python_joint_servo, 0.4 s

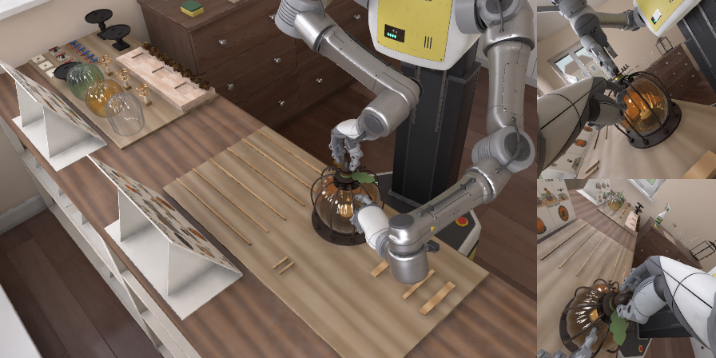R joints 105 10 -93 79 116 -107 -166, 558 73 1003, 0 0 -100, -33 -94 0, 25, tips 15 29 134, 25 71 135, 7 69 135, -11 44 71. L joints 53 35 -35 53 126 -102 -93, 626 169 890, -27 -51 -82, 38 72 -58, 0, tips 27 -85 102, 31 -121 130, 5 -44 71, -11 -41 63. Torso joints 738. Base. Camera 1386 620 1903, -51 -51 -69, -63 77 -10
right.servo_j([1.833, 0.166, -1.622, 1.373, 2.024, -1.867, -2.890])
right.gripper.move(0.025)
right.move_thumb(0.015, 0.029, 0.134)
right.move_index(0.025, 0.071, 0.135)
right.move_middle(0.007, 0.069, 0.135)
right.move_ring(-0.011, 0.044, 0.071)
left.servo_j([0.932, 0.603, -0.608, 0.922, 2.200, -1.778, -1.616])
left.gripper.move(0.000)
left.move_thumb(0.027, -0.085, 0.102)
left.move_index(0.031, -0.121, 0.130)
left.move_middle(0.005, -0.044, 0.071)
left.move_ring(-0.011, -0.041, 0.063)
torso.move(0.738)
base.move(0.000, 0.000, 0.000)

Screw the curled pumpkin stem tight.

right.servo_j([1.825, 0.160, -1.616, 1.341, 2.055, -1.873, -2.838])
right.gripper.move(0.020)
right.move_index(0.025, 0.065, 0.135)
left.servo_j([0.933, 0.593, -0.610, 0.902, 2.189, -1.782, -1.630])
left.move_thumb(0.027, -0.085, 0.103)
left.move_index(0.031, -0.117, 0.132)
left.move_middle(0.006, -0.043, 0.069)
